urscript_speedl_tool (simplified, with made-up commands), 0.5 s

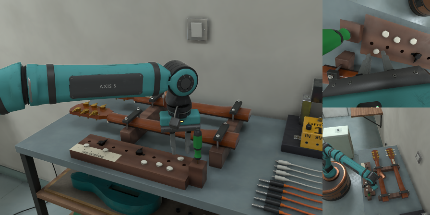R 36 488 745, 1 100 0, -100 1 -4, 29. Base. Camera 555, -2 42 91, 100 4 0

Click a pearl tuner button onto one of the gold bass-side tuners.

speedl(in_tool([0.001, 0.001, 0.040, 0.00, 0.00, 0.00]), a=5)
rq_move(199)
set_base([0.000, 0.000, 0.000])
